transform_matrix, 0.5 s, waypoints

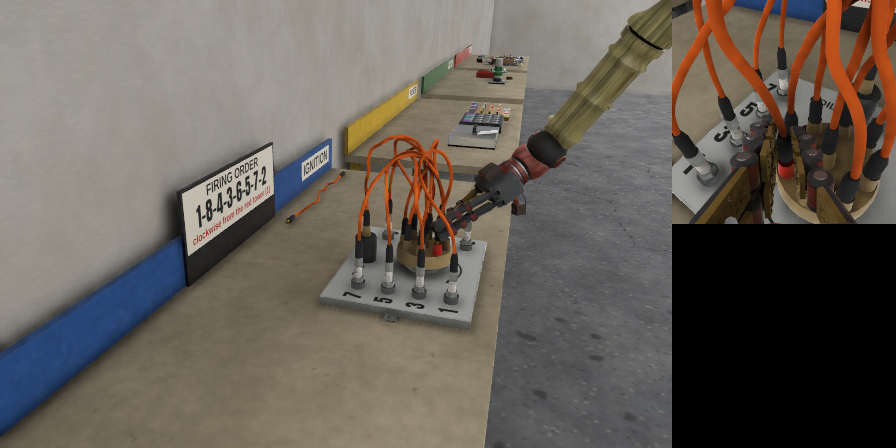R 599 -295 134, 81 23 -53, 26 -96 -2, 13. Base. Camera 850 788 572, -2 -93 -37, -100 2 1
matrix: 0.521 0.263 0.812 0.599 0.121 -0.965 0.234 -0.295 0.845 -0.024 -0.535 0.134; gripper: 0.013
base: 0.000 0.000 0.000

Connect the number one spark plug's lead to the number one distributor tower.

matrix: 0.512 0.258 0.819 0.601 0.118 -0.966 0.231 -0.293 0.851 -0.022 -0.525 0.119; gripper: 0.000
